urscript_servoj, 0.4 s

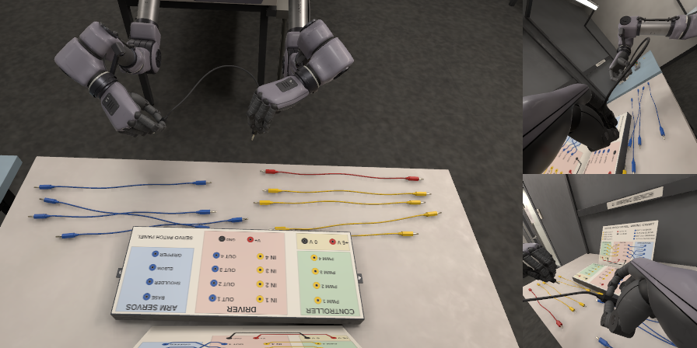R joints 52 3 84 49 -93 20, 665 -111 239, -14 70 -70, 96 28 8, 0, tips 16 35 108, 22 55 109, 5 45 62, -12 43 55, -28 40 51. L joints 50 2 92 54 -96 -38, 648 109 239, 25 -36 -90, -37 82 -44, 5, tips 15 -36 124, 21 -56 126, 5 -55 126, -11 -49 122, -29 -51 110. Torso joints 354. Base. Camera 1261 97 839, -61 3 -79, -1 100 4
servoj([0.9028, 0.0475, 1.4729, 0.8566, -1.6252, 0.3425]) # right
rq_move(254) # right
set_thumb([0.016, 0.035, 0.108]) # right
set_index([0.022, 0.055, 0.109]) # right
set_middle([0.005, 0.045, 0.062]) # right
set_ring([-0.012, 0.043, 0.055]) # right
set_little([-0.028, 0.040, 0.051]) # right
servoj([0.8640, 0.0289, 1.6124, 0.9374, -1.6677, -0.6579]) # left
rq_move(243) # left
set_thumb([0.015, -0.036, 0.124]) # left
set_index([0.021, -0.056, 0.126]) # left
set_middle([0.005, -0.055, 0.126]) # left
set_ring([-0.011, -0.049, 0.122]) # left
set_little([-0.029, -0.051, 0.110]) # left
set_torso([0.354])
set_base([0.000, 0.000, 0.0000])

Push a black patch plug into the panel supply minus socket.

servoj([0.8393, 0.0302, 1.3719, 0.9503, -1.5838, 0.4877]) # right
rq_move(255) # right
set_thumb([0.019, 0.048, 0.102]) # right
set_index([0.021, 0.041, 0.098]) # right
servoj([0.9655, 0.0052, 1.5391, 0.9961, -1.6427, -0.7877]) # left
rq_move(255) # left
set_thumb([0.018, -0.051, 0.119]) # left
set_index([0.020, -0.044, 0.121]) # left
set_middle([0.005, -0.048, 0.122]) # left
set_little([-0.029, -0.052, 0.110]) # left
